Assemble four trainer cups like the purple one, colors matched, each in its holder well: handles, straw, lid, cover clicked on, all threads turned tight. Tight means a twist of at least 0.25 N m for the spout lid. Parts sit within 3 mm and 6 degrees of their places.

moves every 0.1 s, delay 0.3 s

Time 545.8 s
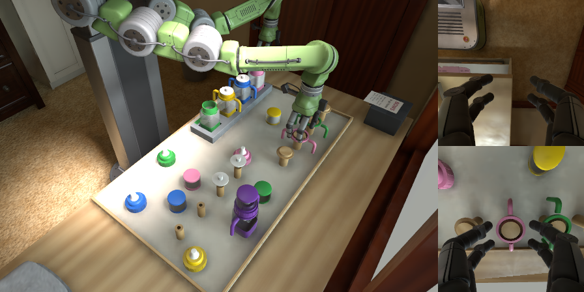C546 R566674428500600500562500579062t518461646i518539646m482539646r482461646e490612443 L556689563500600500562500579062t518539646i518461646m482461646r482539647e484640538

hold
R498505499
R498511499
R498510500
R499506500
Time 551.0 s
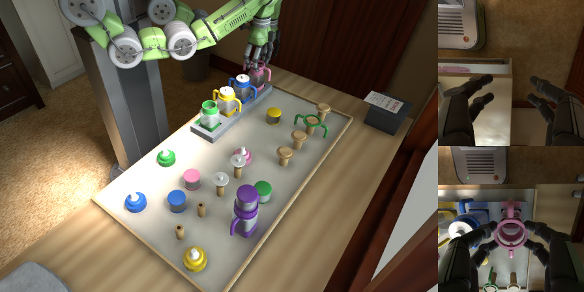C546 R538662505500600500561500580042t519471646i518529646m482529646r482470646e470625480 L556689563500600500562500579062t518539646i518461646m482461646r482539647e484640538

hold
R500499499
Ri501483495m501482495r501518494
R499499500i501483495m501482495r501518494
Ri501482496m501482496r501518495
Ri501482495m501482495r501518495
R498499500500500499500i501482495m501482495r501518495
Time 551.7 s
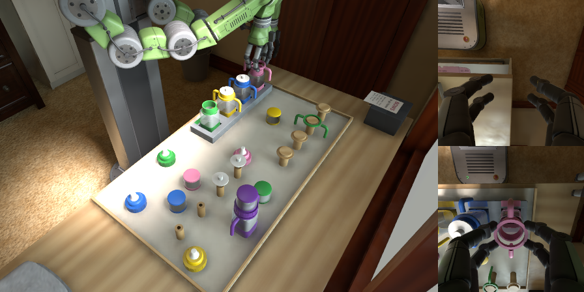C546 R538661505500600500561500580042t519471646i518529646m482529646r482471646e470625480 L556689563500600500562500579062t518539646i518461646m482461646r482539647e484640538

R496501499502500495500i501482495m501482495r501518495
R495503498504499490500i501482495m501482495r501518495e483521494
R494504498504499489500i501482495m501482495r501518495
R496504499503500490500i501482495m501482495r501518495
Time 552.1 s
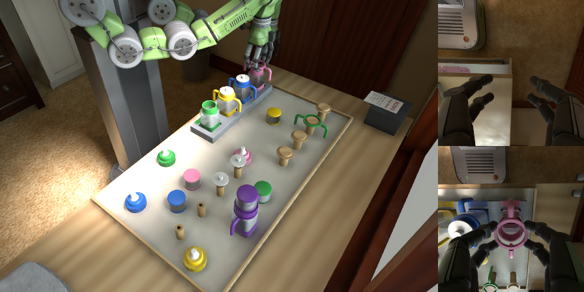C546 R538661505501600500561499580043t519471646i518530646m482529646r482471646e469628479 L556689563500600500562501579062t518539646i518461646m482461646r482539647e484640538

R501503501502500494500i501482495m501482495r501518495
R505501503501500499500i502482495m502482495r501518495 L499500500
R504501502499500504500i502482495m502482495r502518495
R501501500497500507500i502482495m502482495r502518495
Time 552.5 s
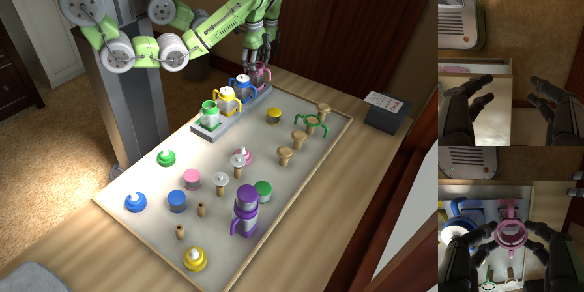C546 R537663505516599506559486580043t519471646i518530646m482529646r482471646e462636477 L555689562500600500562500579062t518539646i518461646m482461646r482539647e484640538

R499501500496500508500i502482495m502482495r502518495
R499501500497500509500i502482495m502482495r502518495
R498501500498500507500i502482495m502482495r502518495e509483503 Le501501500
R498501499498500504500i502482495m502482495r502518495
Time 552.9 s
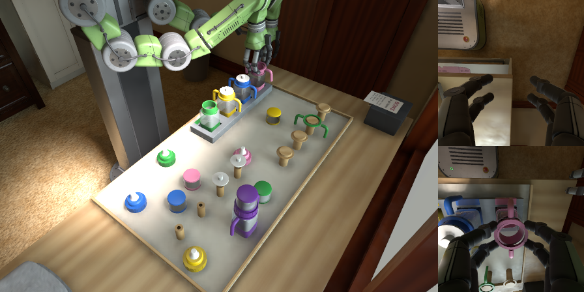C546 R539664505511599504560490580043t519471646i518530646m482529646r482471646e466633478 L556689563500600500562501579062t518539646i518461646m482461646r482539647e484640538

Ri502482495m502482495r502518495
R498500500i502482495m502482495r502518495
Rt499513497i502482495m502482495r502518495
Ri502482495m502482495r502518495
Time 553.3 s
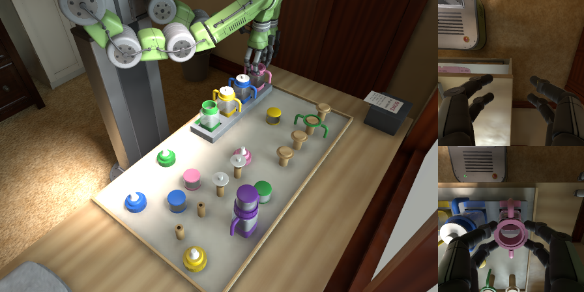C546 R539665505500600500560500580043t519471646i518530646m482529646r482471646e469626480 L555689562500600500562501579062t518539646i518461646m482461646r482539647e484640538

R499500500i502482495m502482495r502518495
R499502500i502482495m502482495r502518495
R499504500i502482495m502482495r502518495
R498504500i502482495m502482495r502518495
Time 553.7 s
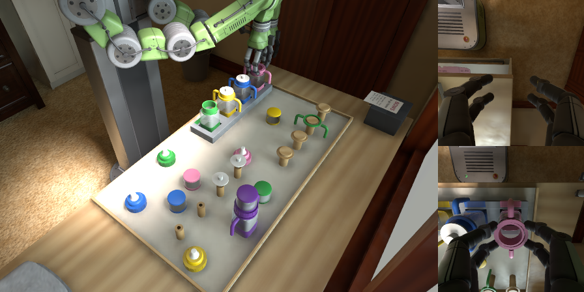C546 R538665505500600500560500580043t519471646i518530646m482530646r482471646e469626480 L555689562500600500562500579062t518539646i518461646m482461646r482539647e484640538

R498502499i502482495m502482495r502518495
R499501499i502482495m502482495r502518495
Ri502482495m502482495r502518495
Ri502482495m502482495r502518495
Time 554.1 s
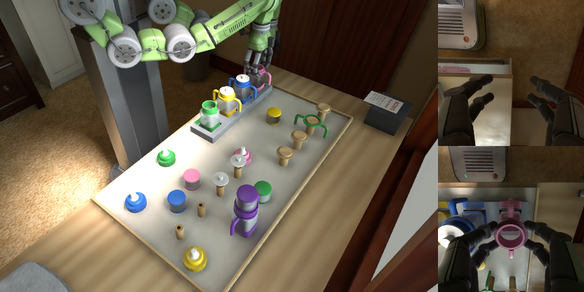C546 R538667505500600500560500580043t519471646i518530646m482530646r482471646e469628479 L555689562500600500562500579062t518539646i518461646m482461646r482539647e484640538

Ri502482495m502482495r502518495
Rt499510498i502486497m502486497r502513497
R498499500t500503499i501495499m501495499r501505499
R498498500t500499500i500501500m500501500r500499500
Rt500499500i500501500m500501500r500499500
Rt500499500i500502500m500501500r500499500
Rt500498500i500502500m500502500r500498500
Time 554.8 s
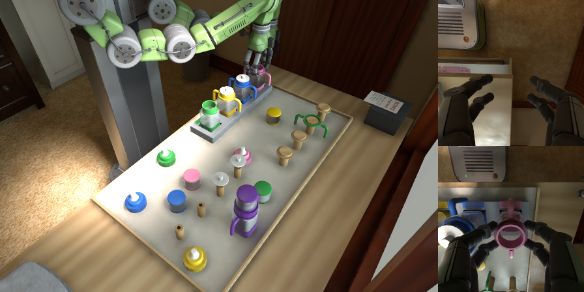C546 R538667505500600500560500580044t519470646i518530646m482530646r482470646e469628479 L555689562500600500562500579062t518539646i518461646m482461646r482539647e484640538

Rt500494500i500505500m500505500r500494500
Rt500493500i500506500m500507500r500492500
R499497499m500505500r500495500
R498487497500499500500t500498500
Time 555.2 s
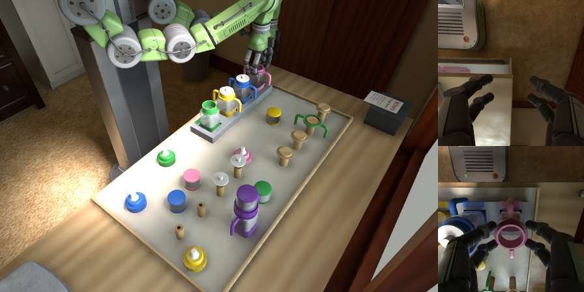C546 R538667505500600500560500580051t519466646i518534646m482533646r482467646e469628479 L555689562500600500562500579062t518539646i518461646m482461646r482539647e484640538

R497477493500498500500
R493473482500494500500
R490473469500490500500
R486479457500487501500
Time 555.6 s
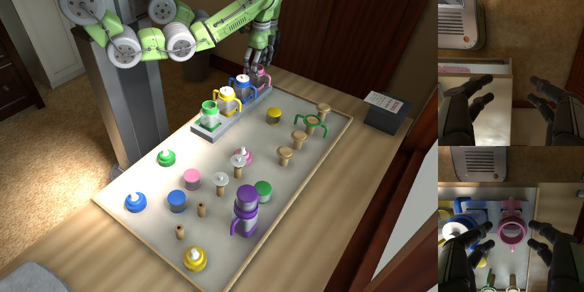C546 R538662504500600500559500581060t519462646i518538646m482538646r482462646e469624479 L555689562500600500562501579062t518539646i518461646m482461646r482539647e484640538

R484487451500485501500
R484494448500484501500
R484498447499484501500
R484499447499484500500
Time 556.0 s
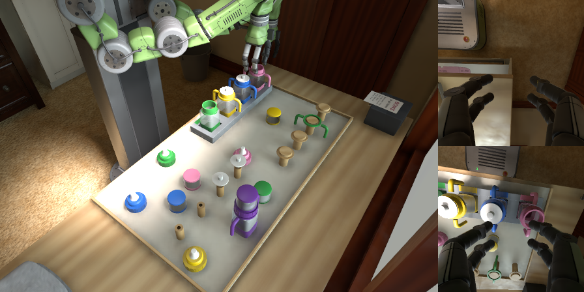C546 R534653489500600500546500589061t519462646i518538646m482538646r482462646e465619473 L555689562500600499562501579062t518539646i518461646m482461646r482539647e484640538

R485500447499483500500
R487500446499483501500
R487500446499484501500
R487500446499484500500
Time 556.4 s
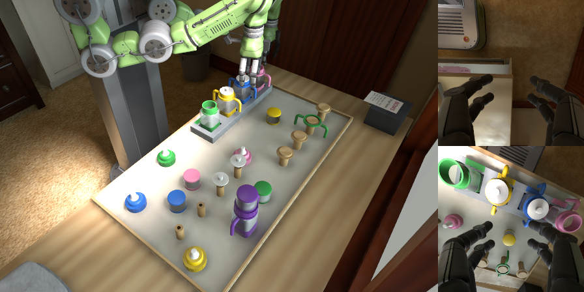C546 R526652464501600500519500598061t519462646i518538646m482538646r482462646e454617460 L555689562500600499562501579062t518539646i518461646m482461646r482539647e484640538

R486500447499483500500
R485500448499483501500
R484499448500484501500
R483500448500484500500
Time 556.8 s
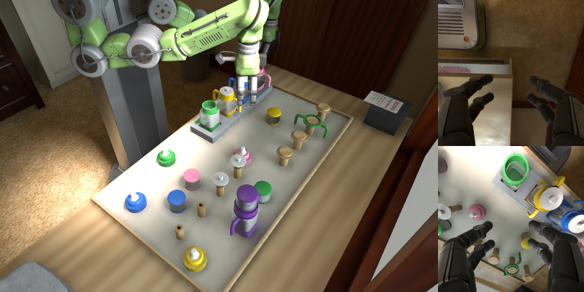C546 R521652440500600500494500600061t519462646i518538646m482538646r482462646e449616452 L555689562500600499562501579062t518539646i518461646m482461646r482539647e484640539

R483499448499483500500
R482499448499483500500
R481499449499484500500
R481500449499484500500e497499481
